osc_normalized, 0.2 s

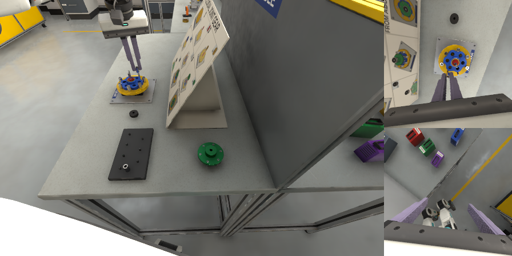R 310 -340 230, 0 0 -100, -64 -77 0, 128. L 630 366 82, 11 8 -99, -57 82 0, 11. Base. Head 15 49. Camera 145 21 386, 63 17 -76, 27 -96 0

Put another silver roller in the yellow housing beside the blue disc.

[0.000, 0.000, 0.000, 0.000, 0.000, 0.000, -1.00, 0.001, -0.004, -0.025, 0.000, 0.000, 0.000, 1.00, 0.000, 0.000, 0.000, 0.000, 0.000]
